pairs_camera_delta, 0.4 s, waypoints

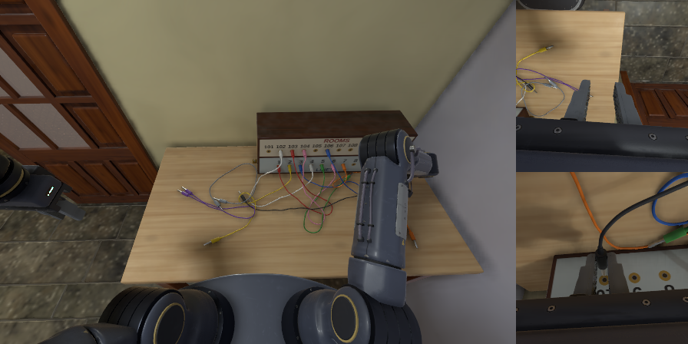R 525 10 884, -2 14 99, -100 2 -2, 12. L -389 85 426, 1 53 85, -100 -3 3, 29. Base. Head 0 52. Camera 773, 0 -61 -79

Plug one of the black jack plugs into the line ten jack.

R: position x=+0 y=-10 z=+4 grip=-12 | L: rotation rx=+0.0 ry=+0.1 rz=-0.1 | base forward=+0 left=+0 turn_left=+0.0
